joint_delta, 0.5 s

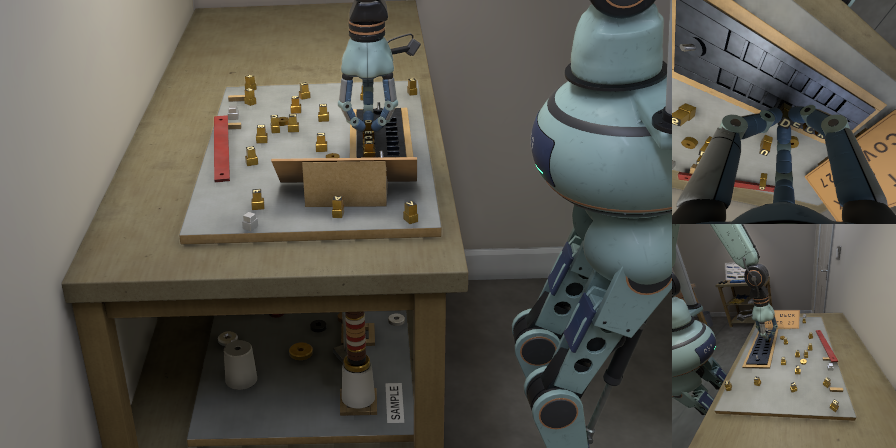R joints 0 25 125 0 25 -89, 392 4 66, 1 0 -100, 1 100 0, 11, tips 0 -11 146, 12 8 147, -13 7 147. Torso joints 316. Base. Camera 390 1538 722, 4 -87 -49, -100 -2 -4

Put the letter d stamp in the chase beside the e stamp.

R504505501501494468489t500504499i491497497m509498496 B500500500
